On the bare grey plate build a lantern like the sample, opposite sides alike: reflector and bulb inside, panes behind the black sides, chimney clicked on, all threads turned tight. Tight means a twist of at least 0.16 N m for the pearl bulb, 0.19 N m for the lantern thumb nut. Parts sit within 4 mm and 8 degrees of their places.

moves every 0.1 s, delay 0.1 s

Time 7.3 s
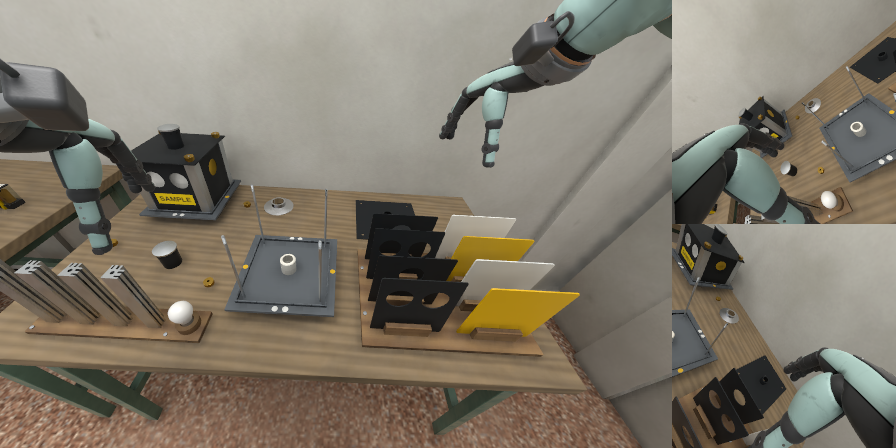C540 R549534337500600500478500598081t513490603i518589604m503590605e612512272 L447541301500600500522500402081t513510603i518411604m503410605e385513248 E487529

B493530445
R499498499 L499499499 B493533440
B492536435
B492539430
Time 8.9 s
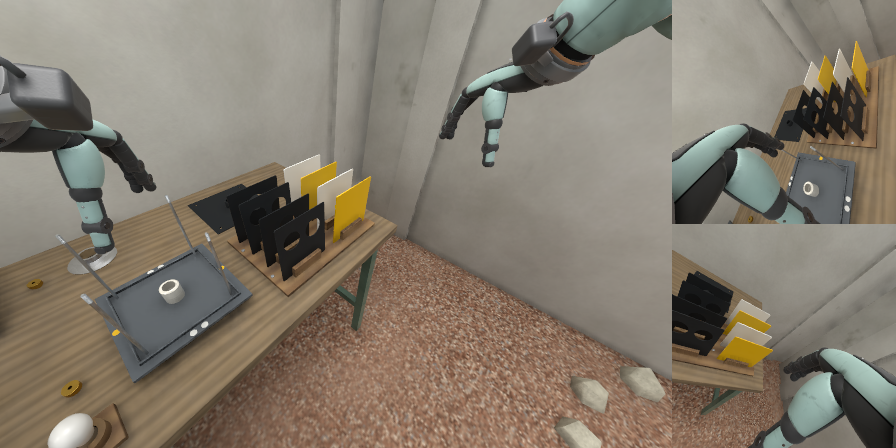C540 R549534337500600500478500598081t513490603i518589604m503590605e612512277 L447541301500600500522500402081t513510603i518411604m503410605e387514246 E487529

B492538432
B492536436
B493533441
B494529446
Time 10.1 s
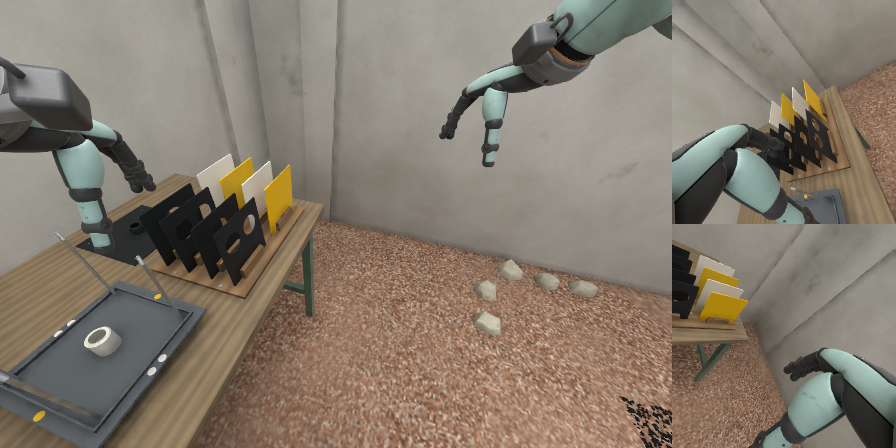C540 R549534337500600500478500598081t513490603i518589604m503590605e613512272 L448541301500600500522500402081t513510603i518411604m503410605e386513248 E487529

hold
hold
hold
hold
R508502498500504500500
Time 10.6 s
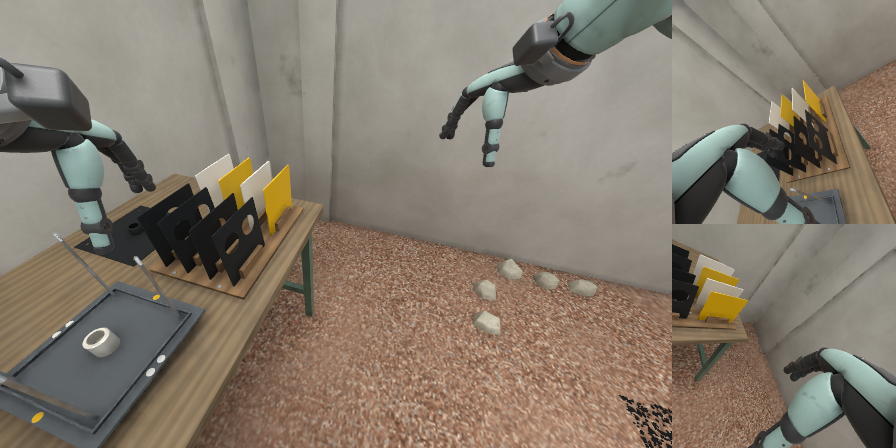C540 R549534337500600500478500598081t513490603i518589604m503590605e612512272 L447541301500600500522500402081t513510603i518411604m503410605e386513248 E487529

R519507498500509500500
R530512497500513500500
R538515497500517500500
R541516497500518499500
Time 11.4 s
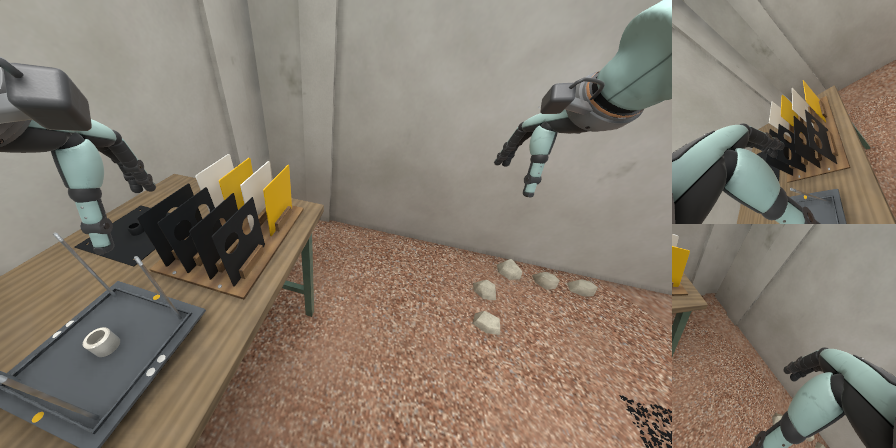C540 R574545336500600500517500599081t513490603i518589604m503590605e622524263 L447541301500600500522500402081t513510603i518411604m503410605e386513248 E487529

R516506498500508499500
R508502498
R502499498500501500500
hold
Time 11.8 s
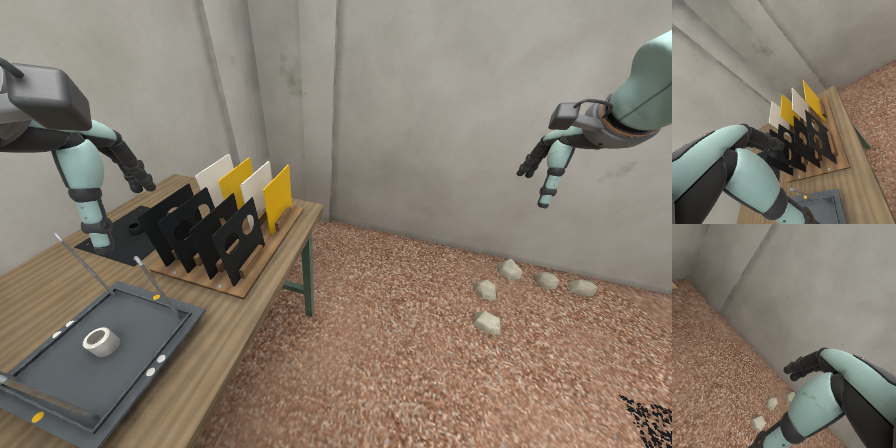C540 R582549335500600500530500596081t513490603i518589604m503590605e624527260 L447541301500600500522500402081t513510603i518411604m503410605e386513248 E487529

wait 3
R499498498
R499497498
R499497498
hold
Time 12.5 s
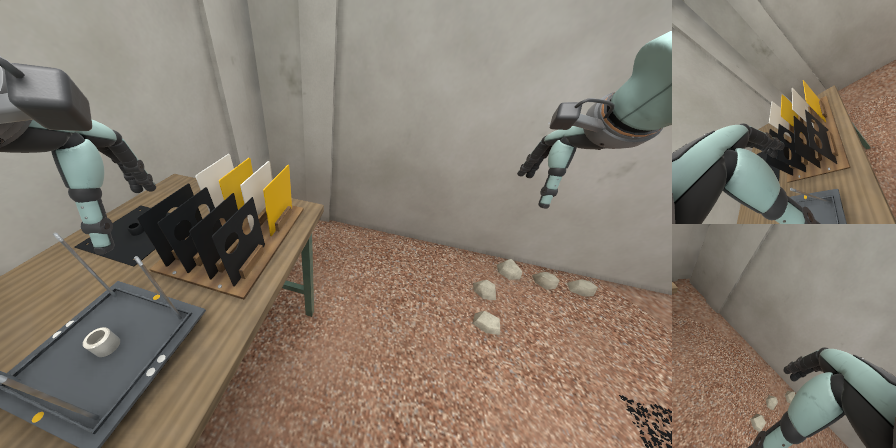C540 R582549335500600500530500596081t513490603i518589604m503590605e625527260 L447541301500600500522500402081t513510603i518411604m503410605e386513248 E487529

hold
hold
E513500
E538501
E572502
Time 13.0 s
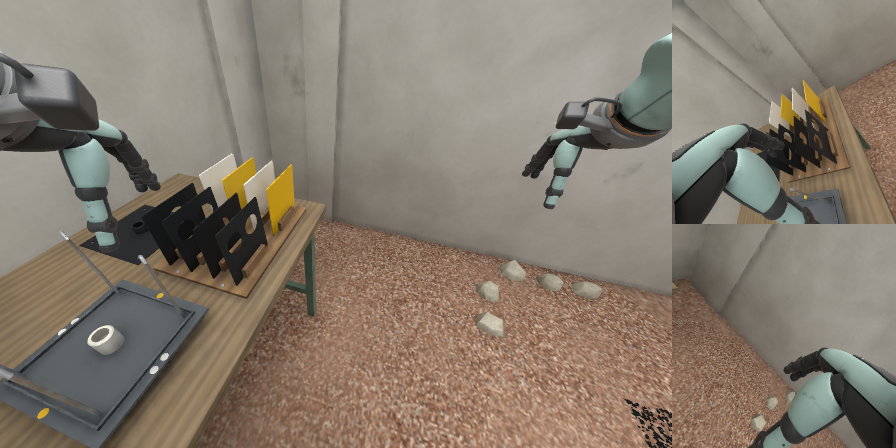C540 R585549333500600500532500595081t513490603i518589604m503590605e625527257 L449541302500600500519500402081t513510603i518411604m503410605e386513251 E488529

E604502
E627503
E638503
E634503
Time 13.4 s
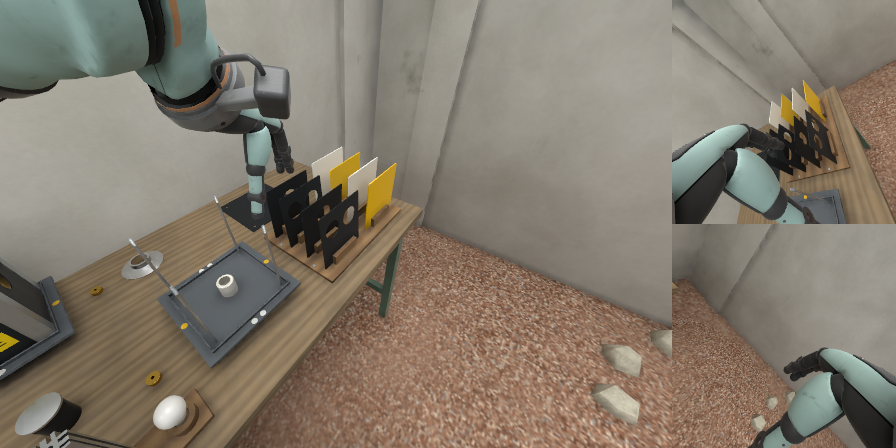C541 R621548287500600500569500572081t513490603i518589604m503590605e626527201 L486540316500600500476500403081t513510603i518411604m503410605e407513297 E514530

E617503
E587502
E551501
hold
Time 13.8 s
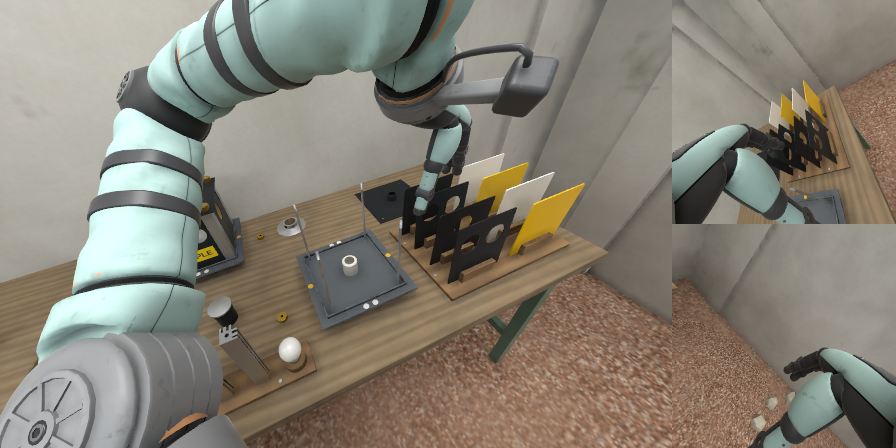C539 R634549224500600500595500532081t513490603i518589604m503590605e599527145 L528541313500600500434500425081t513510603i518411604m503410605e449514332 E542530

hold
hold
hold
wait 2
L491501511500498500500t500497501i500503501m500503500
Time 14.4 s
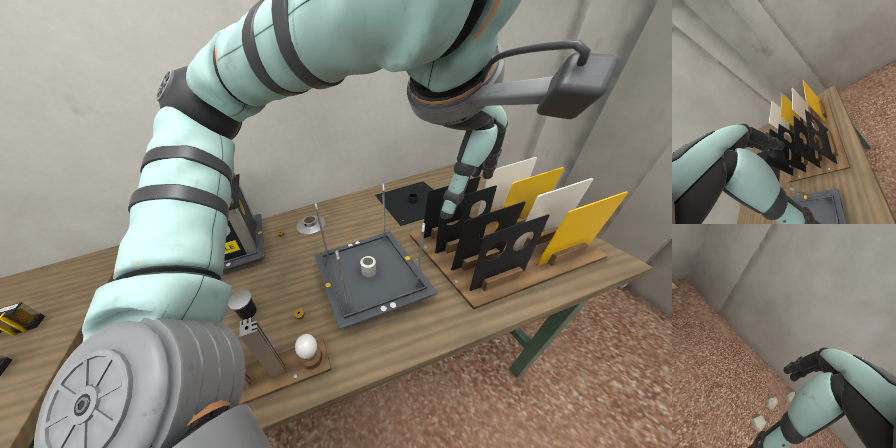C538 R634549217500600500596500527081t513490603i518589604m503590605e594527141 L532541311500600500430500429081t513510603i518411604m503410605e454514334 E545530

L484504523500496500500t500492501i500509501m500509500
L476507534500494500500t500495501i500505501m500502500
L471509541500493500500t500479503i500513502m500508500
L470509544500492500500t500497500i500502500m500503500
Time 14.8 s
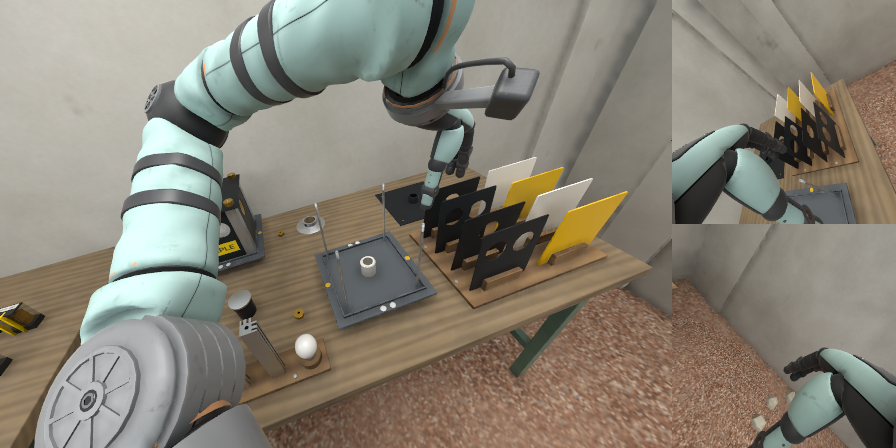C538 R634549217500600500596500527081t513490603i518589604m503590605e594527141 L528543318500600500433500426077t513505605i518417606m503416605e445518335 E545530

L471509544500492500500t500498499i500502499m500505500
L471509543501492500500t500495500i500503500m500503500
L471509542501493500500t501472497i499518499m500511499
L471509543501493500500t500502500i500499500m500501500
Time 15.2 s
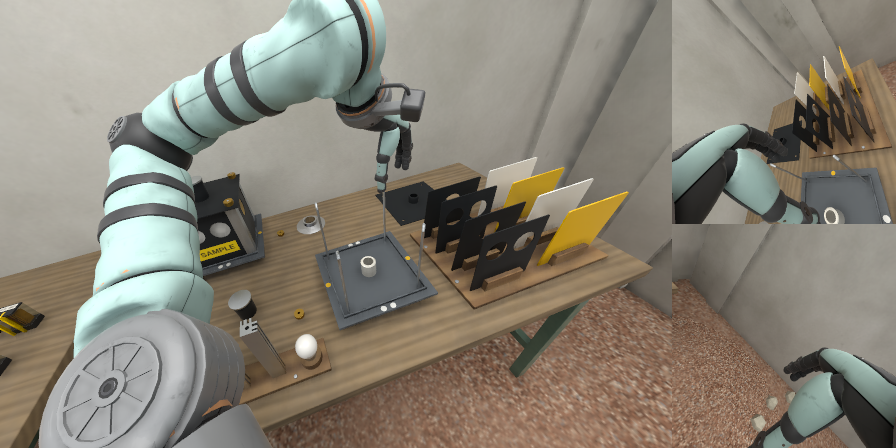C538 R634549217500600500596500527081t513490603i518589604m503590605e594527140 L514548340500600499443499418064t513498605i518422606m504421605e429524333 E545530

L471509543501492500500t500510499
L470509544500492500500
L471509543500492500500
L472511542501492500500
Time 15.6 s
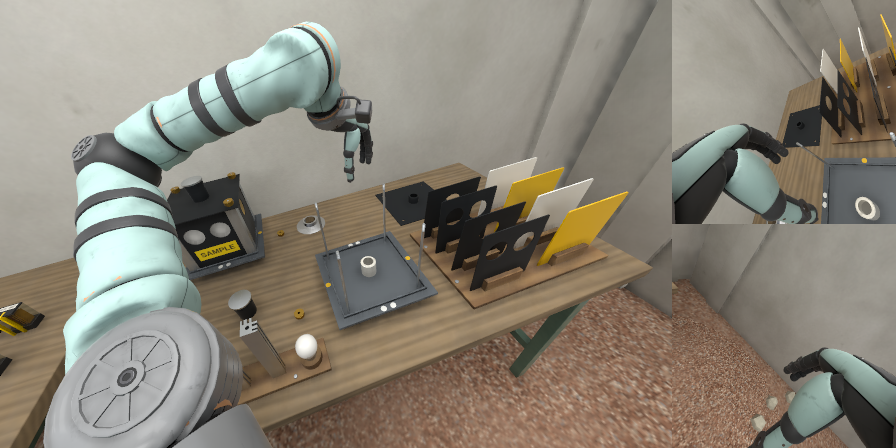C538 R634549217500600500596500527081t513490603i518589604m503590605e594527140 L501553359500600499453499412062t513497605i518423606m503422605e418527329 E545530

L472513542501492500500
L472517541501493500500
R499498499 L474521539501493500500
L476526537501493500500
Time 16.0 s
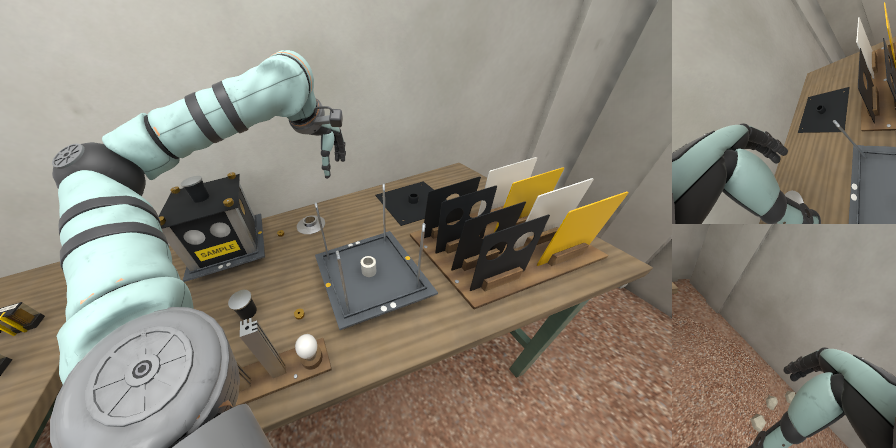C538 R634549217500600500596500527081t513490603i518589604m503590605e594527140 L491558376500600499462499407066t513500605i518422606m503422605e413529326 E545530

L477530535500494500500
L479534532500494500500
L480536530501494500500
L480537530501494500500
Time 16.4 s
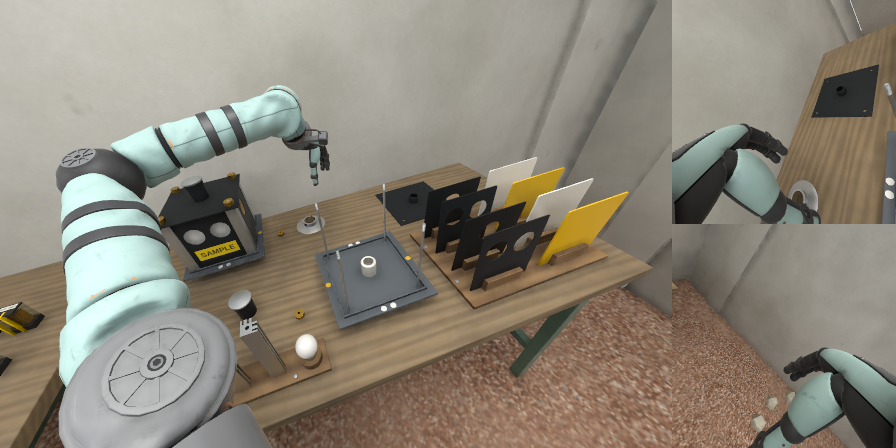C538 R634549217500600500596500527081t513490603i518589604m503590605e595527140 L479573394500600499472499404066t513500605i518422606m503422605e413531327 E545530

L481537530501495500500
L482538530501495500500
L481538530501494500500
L481538529500494499500
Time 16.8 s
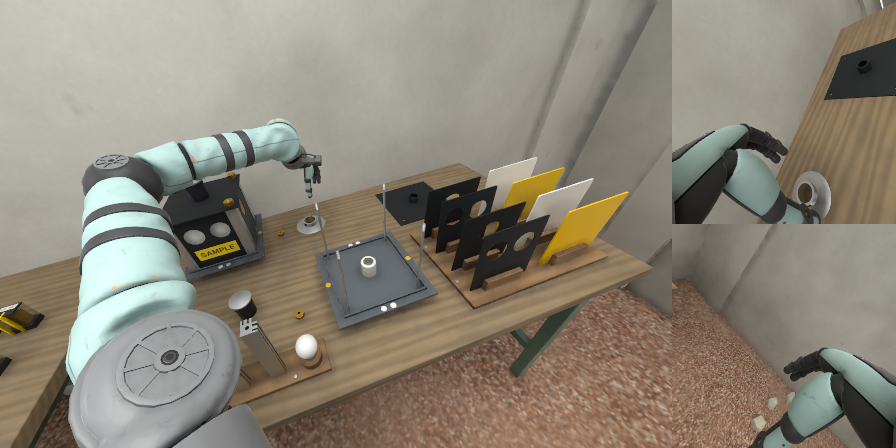C538 R634549217500600500596500527081t513490603i518589604m503590605e595527140 L471587406500600500479500402066t513500605i518422606m503422605e416536330 E545530

L481538529500495499500e520518516
L482538529501495500500
L483538529501495500500
L486541523501495500500
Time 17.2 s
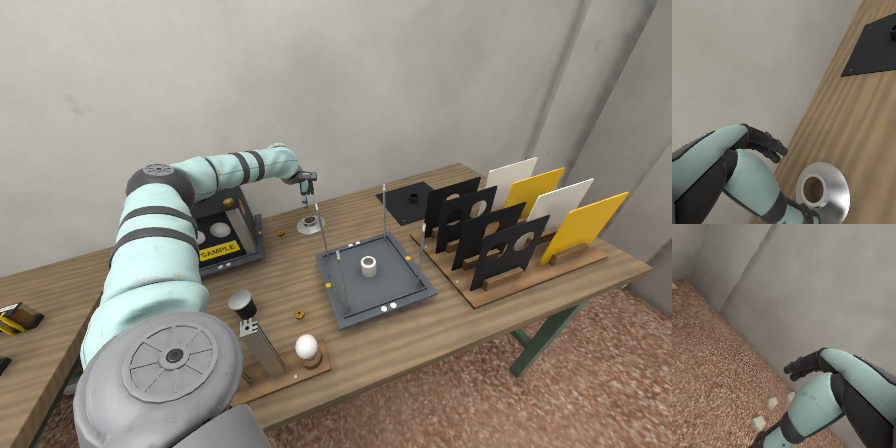C538 R634549217500600500596500527081t513490603i518589604m503590605e595527140 L461607422500600499488499401066t513500605i518422606m503422605e423543336 E545530

L491542517501496500500
L496534509
L500523503
L501511499
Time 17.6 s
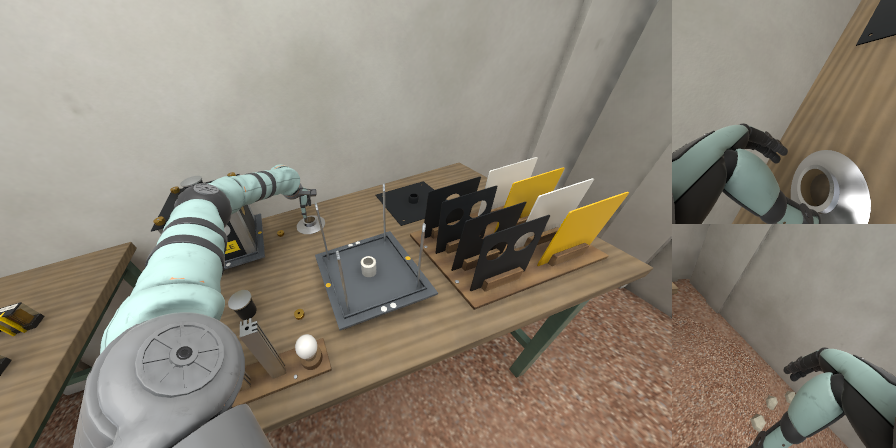C538 R634549217500600500596500527081t513490603i518589604m503590605e594527140 L456624430500600500493500400066t513500605i518422606m503422605e432556340 E545530

hold
hold
hold
L501499499
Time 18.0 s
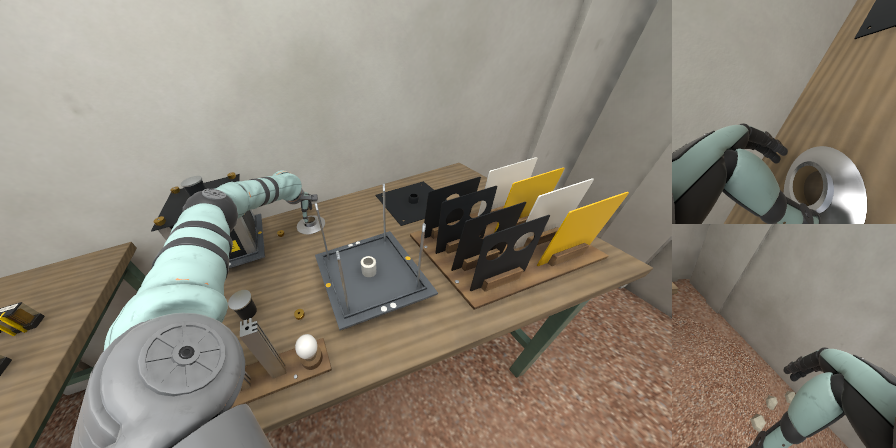C538 R634549217500600500596500527081t513490603i518589604m503590605e594527140 L456627430500600500494500400066t513500605i518422606m503422605e433558340 E545530

hold
L501503498
L501510498
L501514498
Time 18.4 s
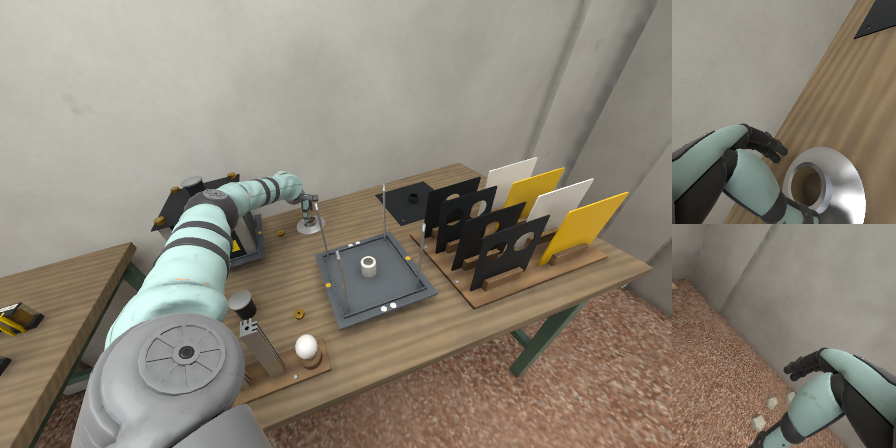C538 R634549217500600500596500527081t513490603i518589604m503590605e594527140 L456627430500600500494500400066t513500605i518422606m503422605e433559340 E545530

L501513498
L501509498t500496500i500503500m500505500
L499504498
Li500504500m500505500
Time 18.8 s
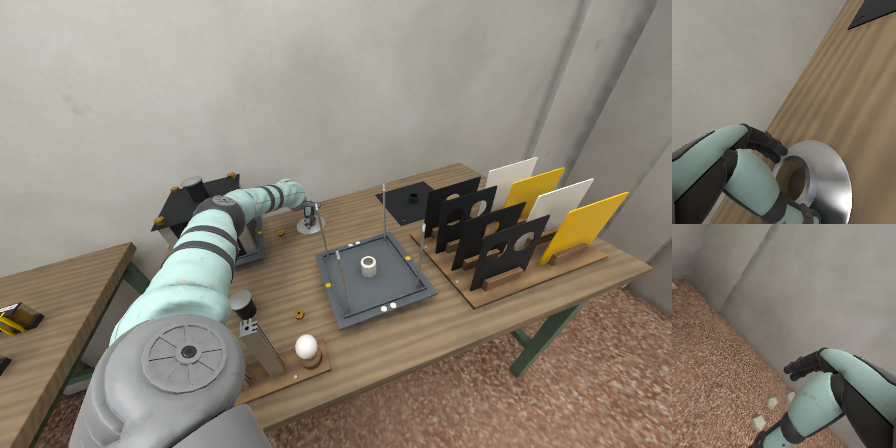C538 R634549217500600500596500527081t513490603i518589604m503590605e594527140 L457634430500600500494500400066t513500605i518422606m503422605e435563341 E545530

L500498499t500496500i500503500m500505500
Li500504500m500505500
Lt500496500m500505500
Lt500496500i500504500m500505500
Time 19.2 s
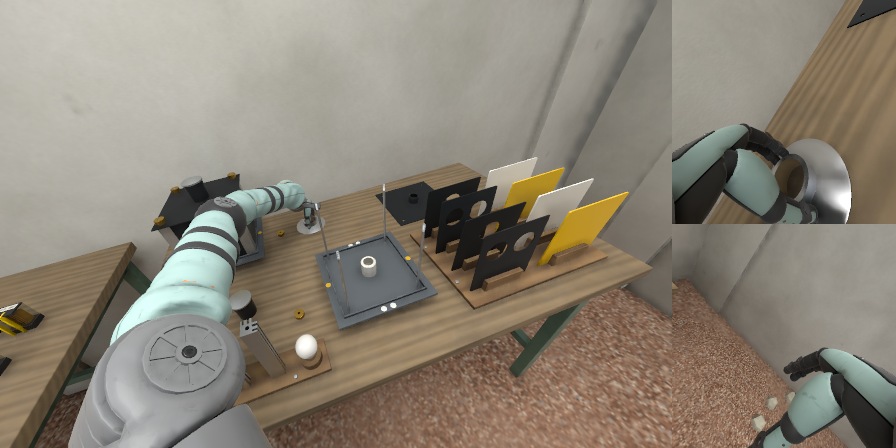C538 R634549217500600500596500527081t513490603i518589604m503590605e594527140 L457635430500600500494500400056t513496605i518426606m504428605e435563341 E545530

Li500504500m500505500
Lt500496500i500504500m500502500
Lt500501500i500504500m500499500
L500492498i500505500m500499500
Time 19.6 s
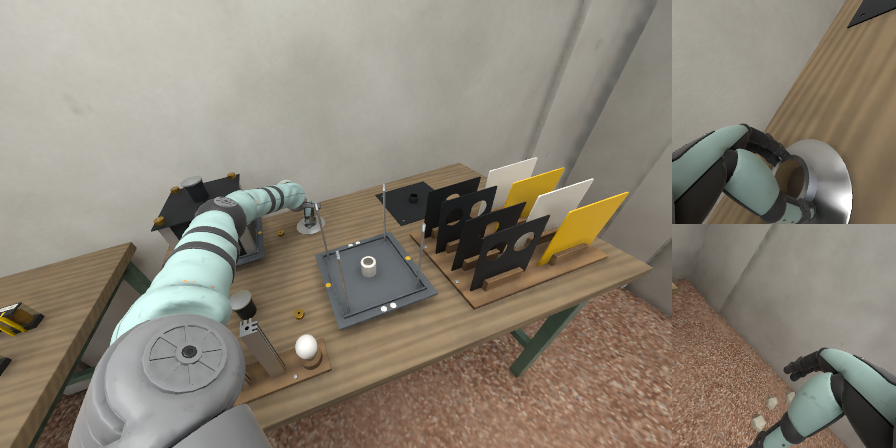C538 R634549217500600500596500527081t513490603i518589604m503590605e594527140 L457635430500600500494500400048t513493605i518431606m504433606e435563341 E545530

L500480498t499500500i500500499m500501500
L501466496t500491499i500504499m500504499
L504456491t501483498i500508498m500507498
L507451488t501478496i500513498m500509498
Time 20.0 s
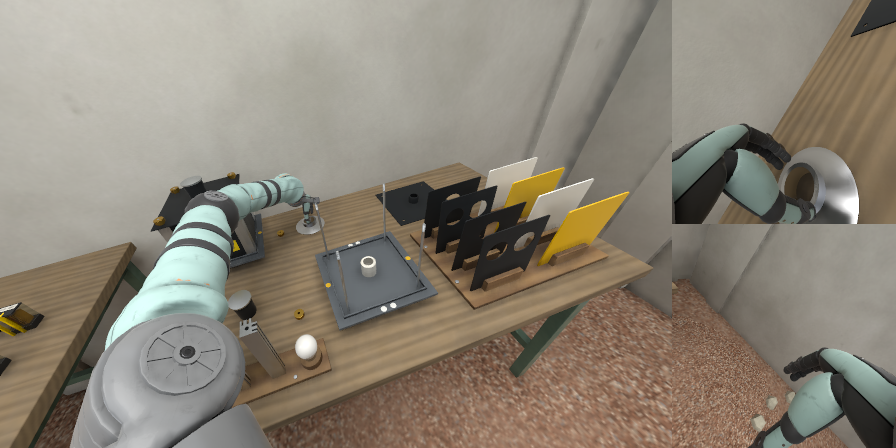C538 R634549217500600500596500527081t513490603i518589604m503590605e594527140 L457627429500600500494500400046t513492605i518434605m504433605e432558340 E545530

L508449487t500500501i500502501m500503501
L508449486t499501501i500501501m500503501
L508449486t499502502i500501501m500503501
L508450486t500497500i500504500m500505500
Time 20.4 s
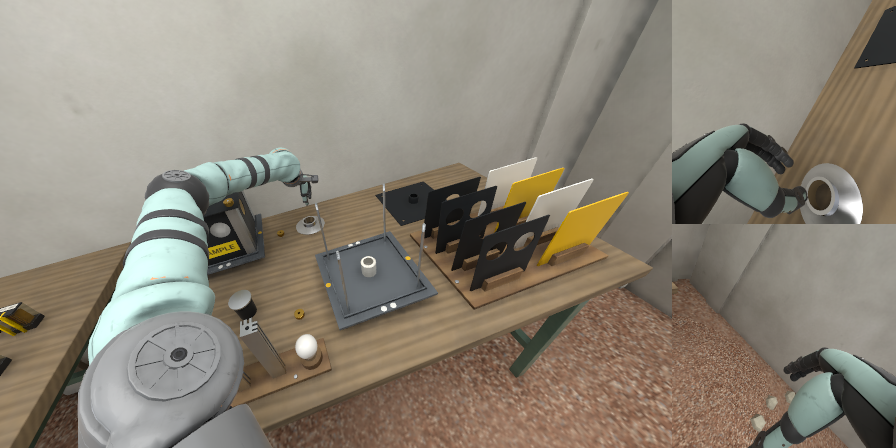C538 R634549217500600500596500527081t513490603i518589604m503590605e595527140 L460609425500600501494501400026t513479604i518442605m504440605e425545337 E545530

L509450486t500496500m500505500
L509451485t500495500i500504500m500505500
L510451484i500504500m500505500e498484495
L512457480t500496500i500504500m500505500
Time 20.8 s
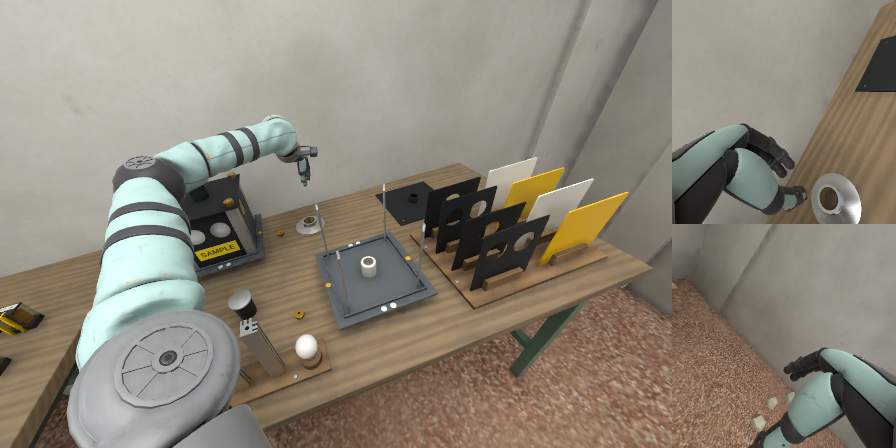C538 R634549217500600500596500527081t513490603i518589604m503590605e595527140 L465585418500600500494500400019t513477604i518445605m504445605e421537333 E545530

L517467473t500496500i500504500m500505500
L518478472t500496500i500504500m500505500
L514488478t500496500i500504500m500505500
L509496486t500495500i500504500m500505500
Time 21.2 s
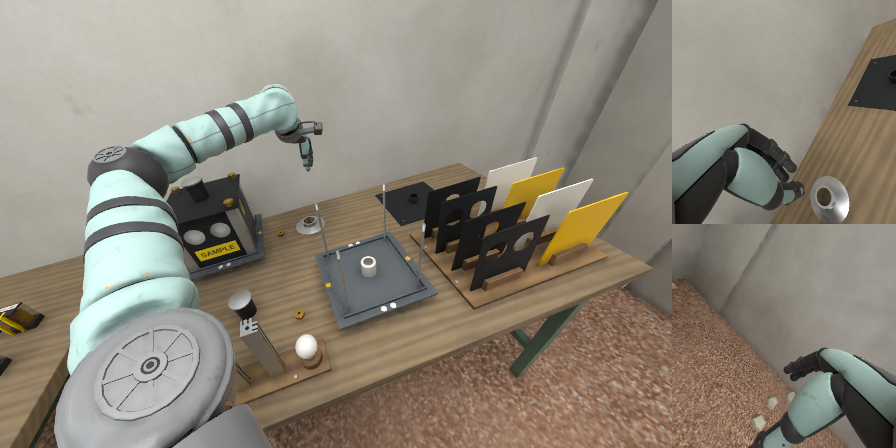C538 R634549217500600500596500527081t513490603i518589604m503590605e595527140 L471570408500600501494501400009t513472605i518450605m504451605e418532330 E545530

Lt500495500i500504500m500505500
L500499498t500495500i500504500m500504500
Lt500495500i500505500
Lt500495498i500503499m500502499
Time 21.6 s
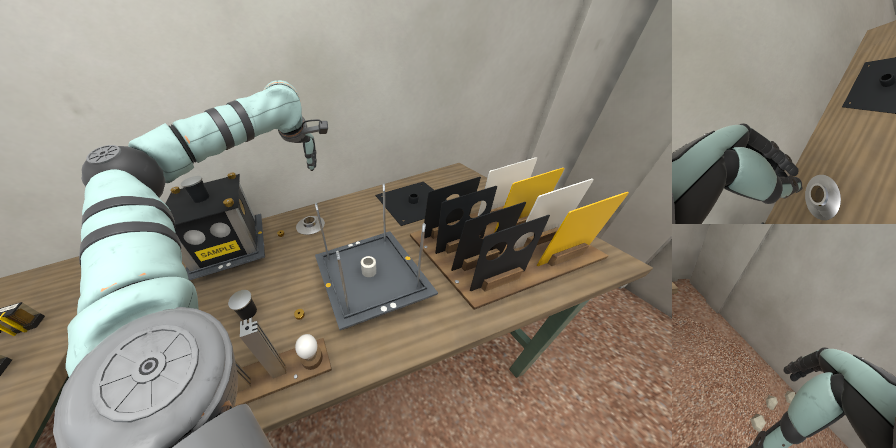C538 R634549217500600500596500527081t513490603i518589604m503590605e595527140 L474570405500600500494500400000t513467605i518455605m504457605e417532330 E545530

Lt501488495i499508497m500505498
Lt501486495i499509496
L500497498t500496499i500503499m500501500
hold
Lt500498499i500502499
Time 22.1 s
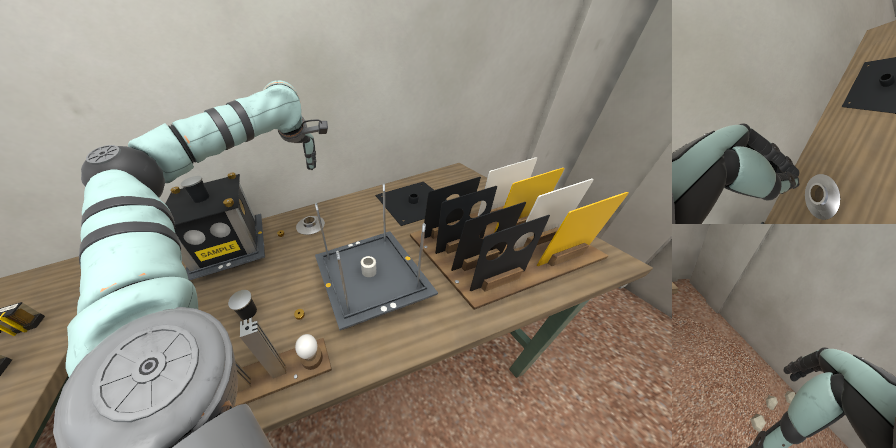C538 R634549217500600500596500527081t513490603i518589604m503590605e595527140 L474570405500600500494500400000t512463604i518457605m503460605e417532330 E545530

L499498499
hold
L499500500t500498499
L495509504t500507501i500493501m500491501
L491520510t500523502i501477502m499476502
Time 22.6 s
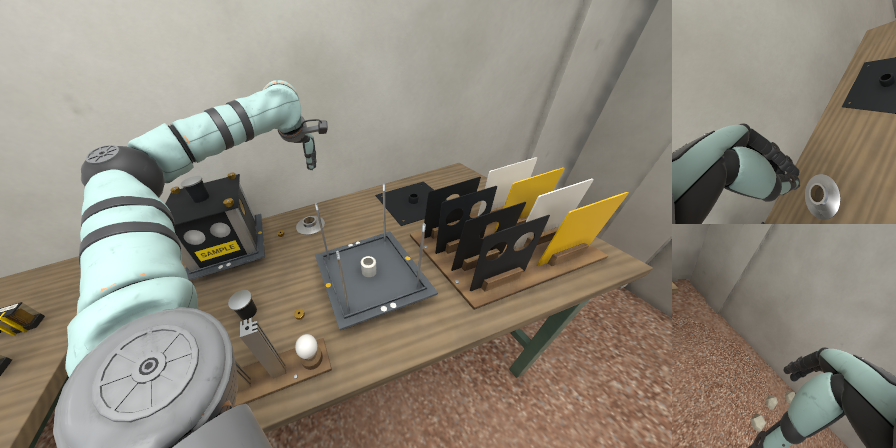C538 R634549217500600500596500527081t513490603i518589604m503590605e595527140 L473570405500600500494500400000t512465604i518456605m503459605e417532330 E545530

L488531516t500533501i501468501m499468501
L485538519t500529499i500472499m500471499
L484541521i499484498
L483541521t500508499
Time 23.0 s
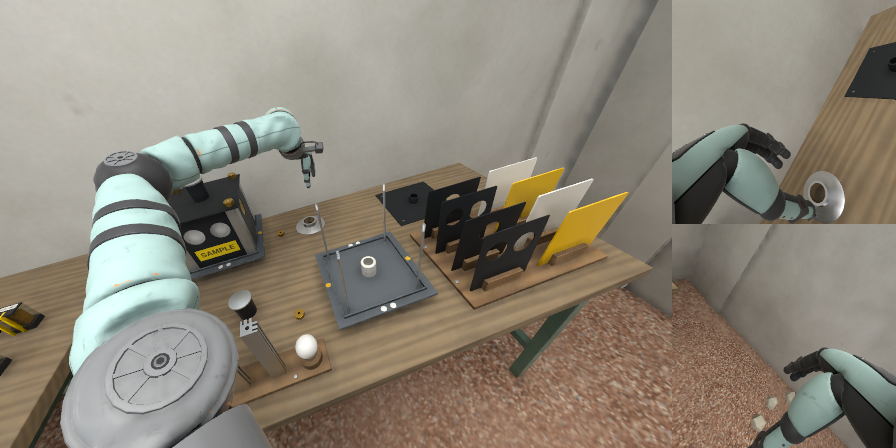C538 R634549217500600500596500527081t513490603i518589604m503590605e595527140 L468585413500600500494500400057t513495605i518425606m503426606e418535331 E545530

L484541521
L484541521
L484542521
L485543520e519525512
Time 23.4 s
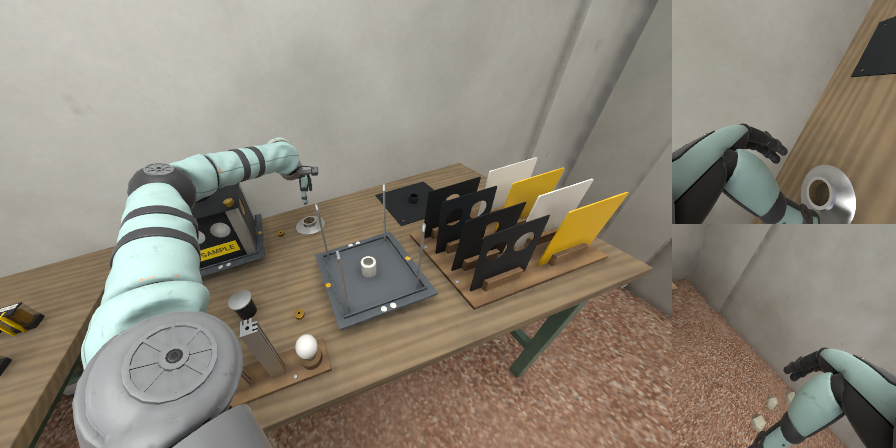C538 R634549217500600500596500527081t513490603i518589604m503590605e594527140 L461604422500600499494499400066t512500605i518421605m503422605e423542335 E545530

L488543515e520524511
L491540510e517526508
L496531505
L498521501
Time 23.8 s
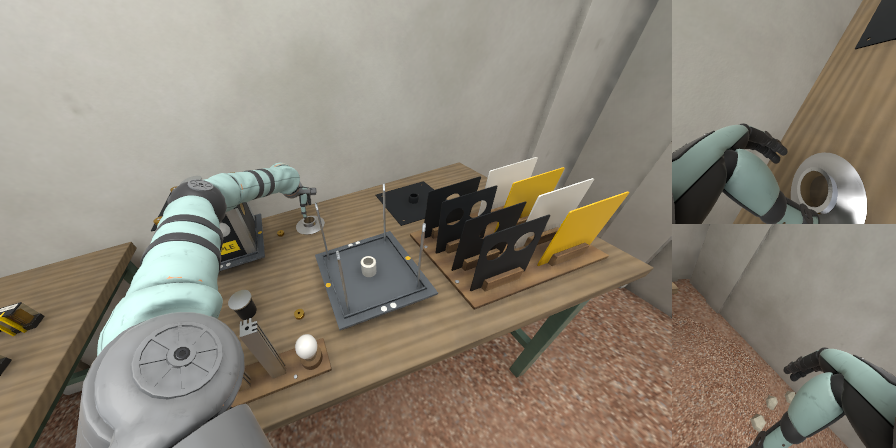C538 R634549217500600500596500527081t513490603i518589604m503590605e594527140 L456622428500600499494499400066t512500605i518421605m503422605e430552339 E545530

L500509500
L500502499
hold
hold
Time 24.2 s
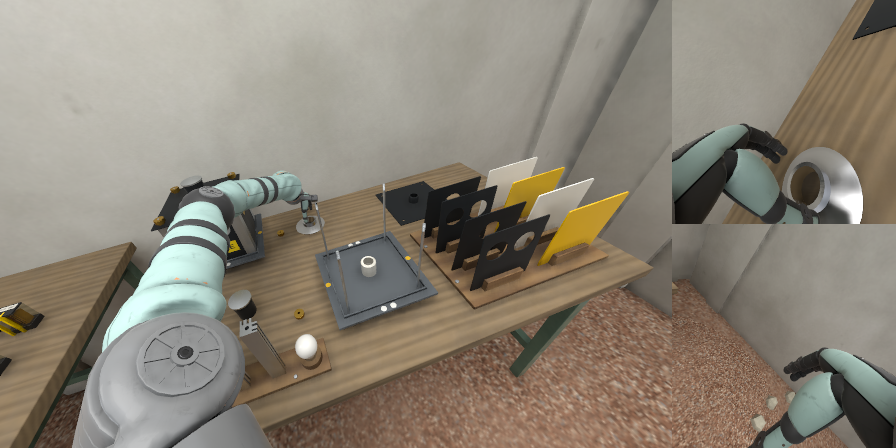C538 R634549217500600500596500527081t513490603i518589604m503590605e594527140 L456627429500600500494500400066t512500605i518421605m503422605e432557340 E545530

L500506499
L500514498
L500515498
L500513499t500498500i500503500m500503500
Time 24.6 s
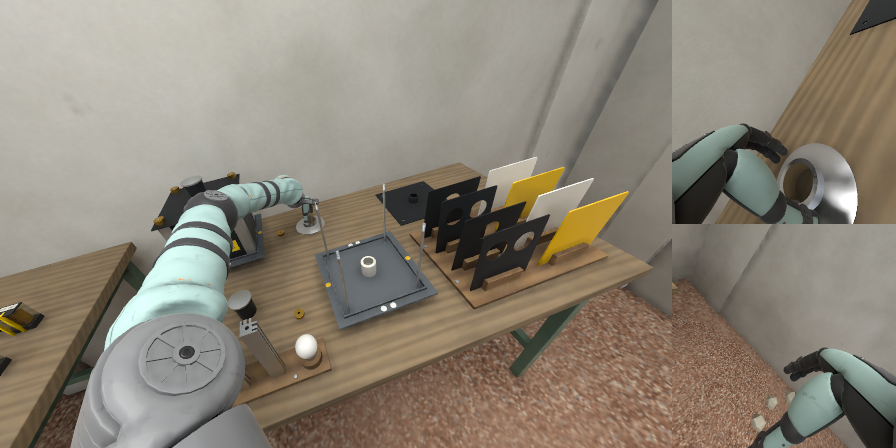C538 R634549217500600500596500527081t513490603i518589604m503590605e594527140 L456631429500600500494500400066t512500605i518421605m503422605e433559340 E545530

L499507499t500496500i500505500m500505500
Li500505500
L500499498t500496500i500505500m500505500
Lt500496500i500505500m500505500
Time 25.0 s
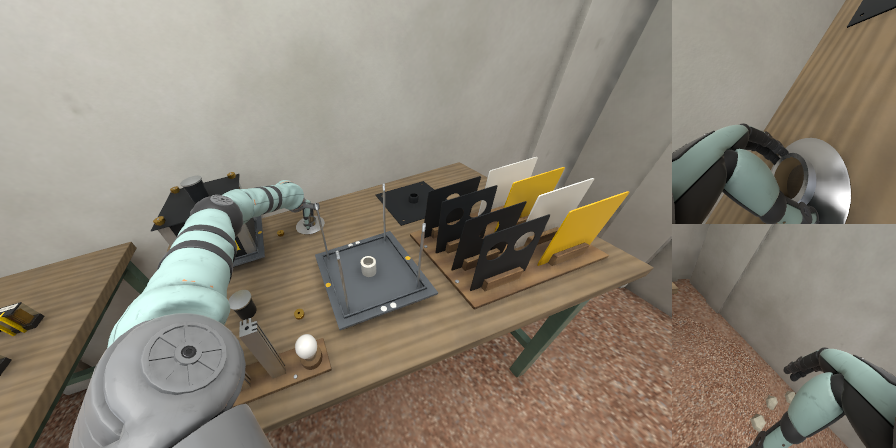C538 R634549217500600500596500527081t513490603i518589604m503590605e594527140 L456634429500600500494500400058t513497605i518426605m503426605e434562340 E545530

L500498499t500496500i500505500m500505500
Lt500496500i500505500m500505500
Lt500496500i500505500m500505500
Lt500496500i500505500m500505500
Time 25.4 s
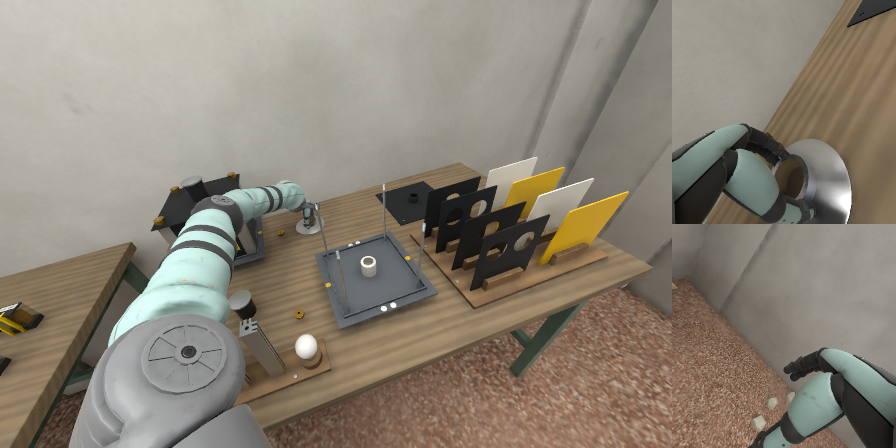C538 R634549217500600500596500527081t513490603i518589604m503590605e594527140 L456635429500600500494500400049t513493605i518432605m503432605e434562340 E545530

Lt500498500i500502500m500501500
Lt501489499i500506499m500503499
Lt501481498i500510499m500505499
Lt501478497i500512498m500506498
Lt501478496i499514497m501509498
Li499515497
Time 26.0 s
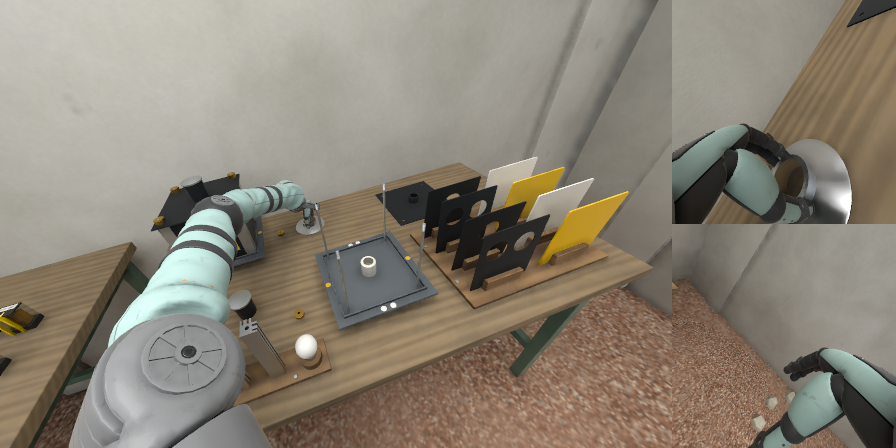C538 R634549217500600500596500527081t513490603i518589604m503590605e594527140 L456635429500600500494500400045t513490605i518434605m503433605e434562340 E545530

L500496499
L500488498
L500477497
L503463494
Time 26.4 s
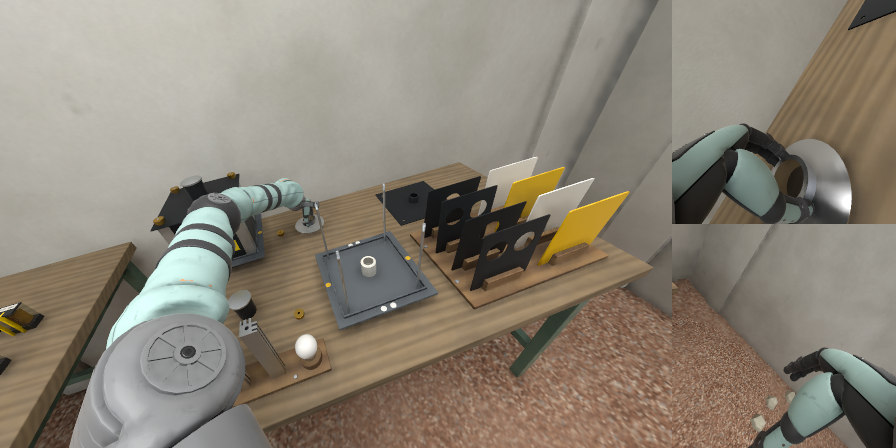C538 R634549217500600500596500527081t513490603i518589604m503590605e594527140 L456632429500600500494500400044t513491604i518434605m504434605e433561340 E545530

L505453491
L507448488
L509448486
L509448486
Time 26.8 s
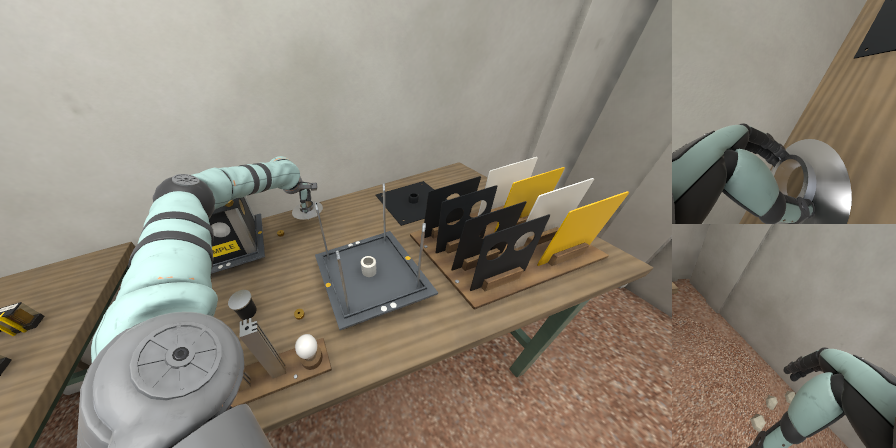C538 R634549217500600500596500527081t513490603i518589604m503590605e595527140 L459612425500600500494500400044t513491604i518434605m504434605e427549338 E545530

L509448486
L509448486
L509448486
L510449485
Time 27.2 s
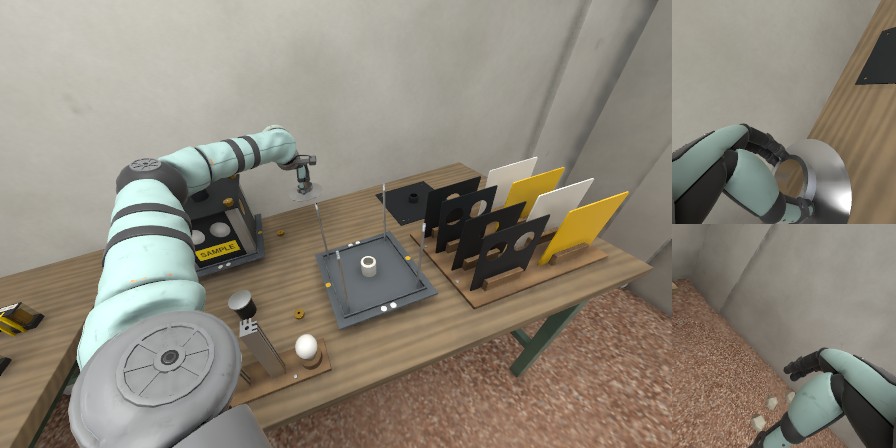C538 R634549217500600500596500527081t513490603i518589604m503590605e595527140 L463591419500600500494500400044t513491604i518434605m504434605e421539334 E545530

L511451482
L516459476
L519469471
L517482474
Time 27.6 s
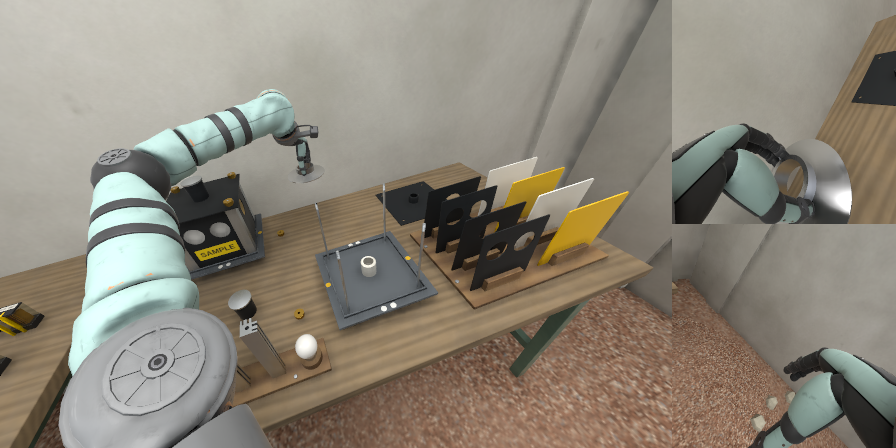C538 R634549217500600500596500527081t513490603i518589604m503590605e595527140 L469572411500600501494501400044t513491604i518434605m504434605e418534331 E545530

L513492480
L507497489
hold
hold
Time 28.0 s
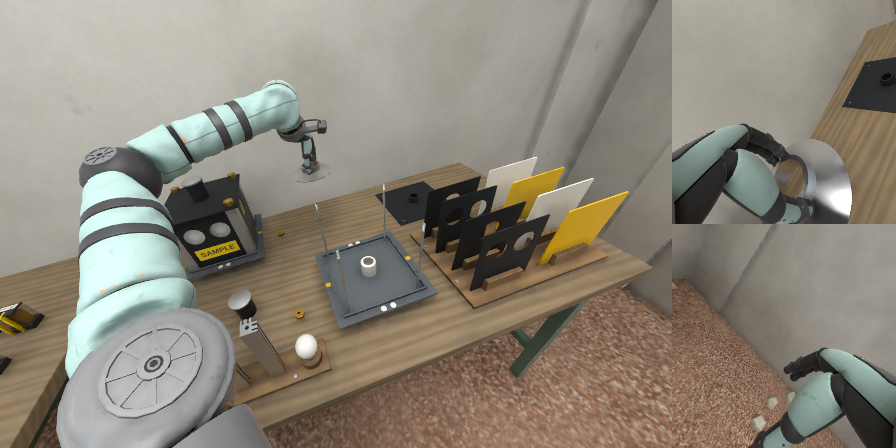C538 R634549217500600500596500527081t513490603i518589604m503590605e594527140 L473569404500600500494500400044t513491604i518434605m504434605e417532329 E545530

hold
L507498488500505500500
L515499476500512500500
L522498466500517500500
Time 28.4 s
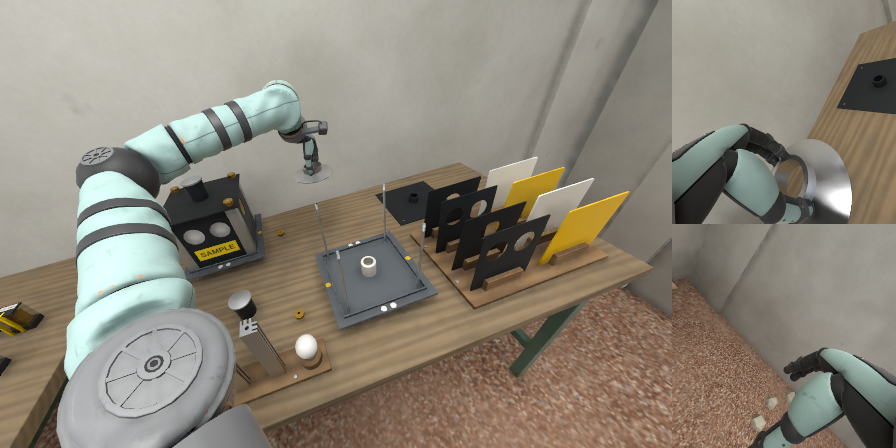C538 R634549217500600500596500527081t513490603i518589604m503590605e595527140 L475569401500600500488500401044t513491604i518434605m504434605e416532329 E545530

L527498459500521500500
L529499456500524500500
L530499456499524500500
L530499456499524500500
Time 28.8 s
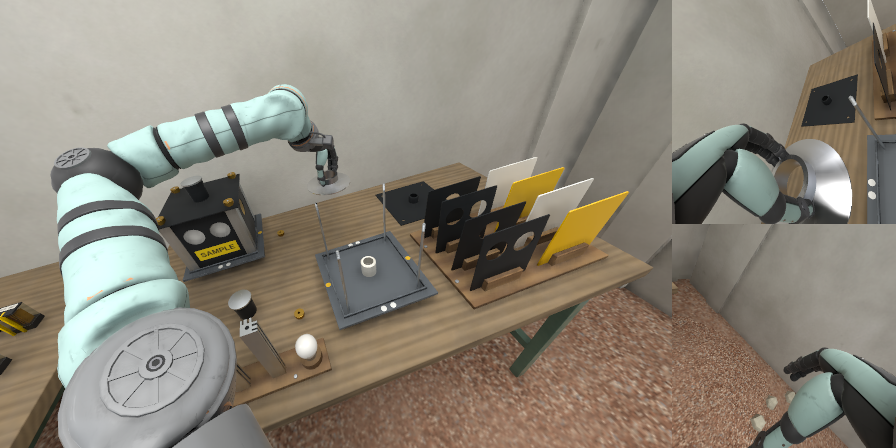C538 R634549217500600500596500527081t513490603i518589604m503590605e595527140 L487570384499600501457501410044t513491604i518434605m504434605e412530326 E545530

L529499457499524500500
L529501457499523500500
L527505459499522499500
L521516469500517499500
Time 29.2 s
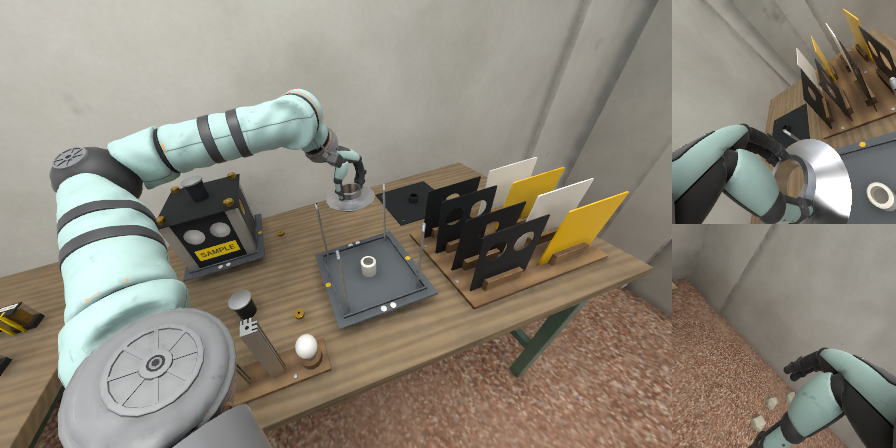C538 R634549217500600500596500527081t513490603i518589604m503590605e595527140 L498570367499600501432500427044t513491604i518434605m504434605e412530326 E545530

L514529479500511500500
L506540489499506500500e505504505
L501547496
L500549499
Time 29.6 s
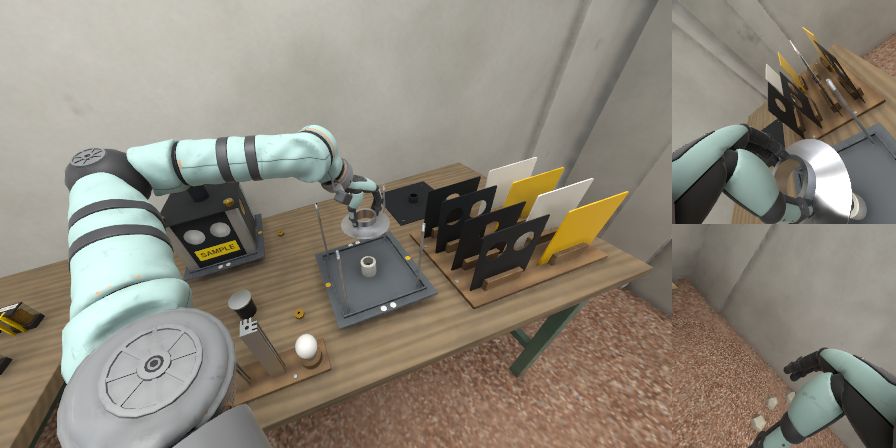C538 R634549217500600500596500527081t513490603i518589604m503590605e594527141 L505585358499600500420500440044t513491604i518434605m504434605e414531328 E545530

L499548499
L499540499
L499532499
L499524499
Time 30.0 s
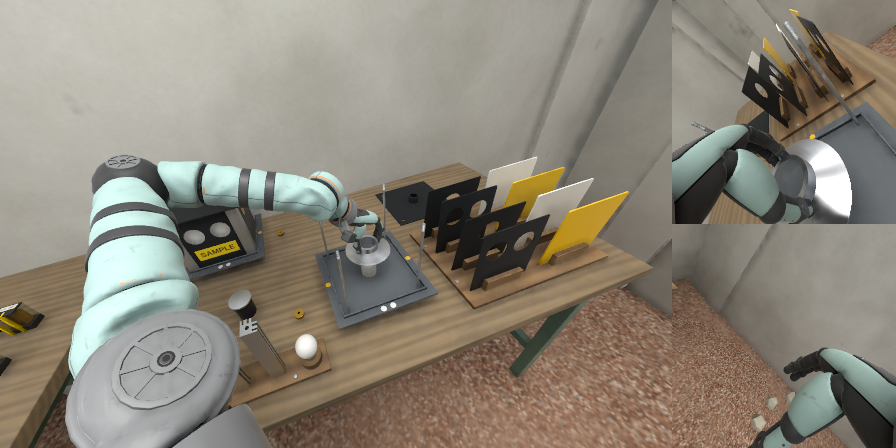C538 R634549217500600500596500527081t513490603i518589604m503590605e594527140 L505605358499600500420499441044t513491604i518434605m504434605e417536331 E545530

L499517499
L499509499
hold
hold
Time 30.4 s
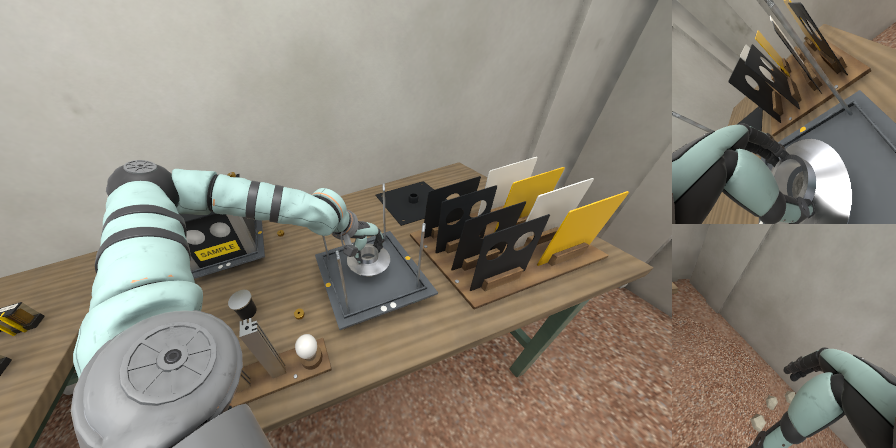C538 R634549217500600500596500527081t513490603i518589604m503590605e594527140 L505612358499600500420500440044t513491604i518434605m504434605e418539333 E545530

hold
L500502500501500500500
L499506501
L499507500
L499507500
